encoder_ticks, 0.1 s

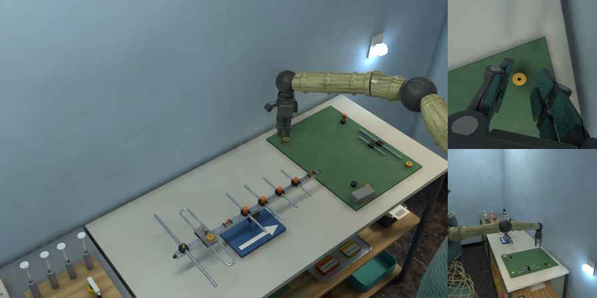R joints 103 34 55 55 -65 -74 -29, 970 -410 875, 0 0 -100, 68 -74 0, 37. Torso joints 597. Base. Camera 51 966 2231, 50 -55 -67, -74 -67 0
3219,2438,2669,2678,1313,1205,1723,37,597,0,0,2048

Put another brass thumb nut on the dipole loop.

3210,2434,2665,2674,1315,1214,1721,37,597,0,0,2048
